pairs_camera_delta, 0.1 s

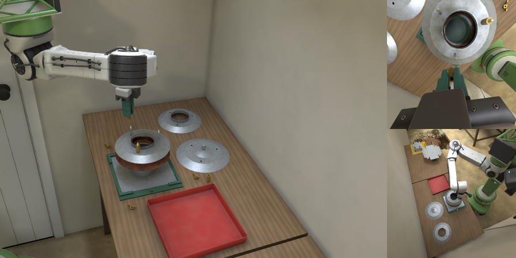R -248 -64 1453, -6 81 58, -32 53 -78, 13. Base. Camera 1044, 6 -81 -58

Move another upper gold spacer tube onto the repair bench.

position x=-27 y=-27 z=+35 rotation rx=+0.0 ry=-0.1 rz=+0.0 grip=-4 | base forward=+0 left=+0 turn_left=+0.0
